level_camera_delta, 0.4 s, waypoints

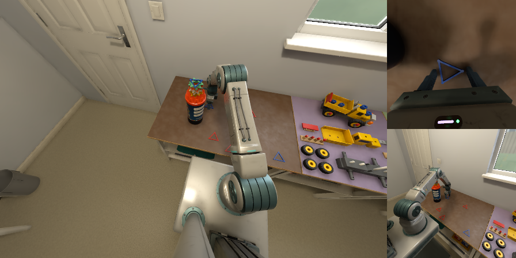R 127 784 658, 0 100 0, 24 0 97, 73. Base. Camera 1538, 0 87 49, 100 0 0

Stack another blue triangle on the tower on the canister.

R501501500500500500477 B500500500
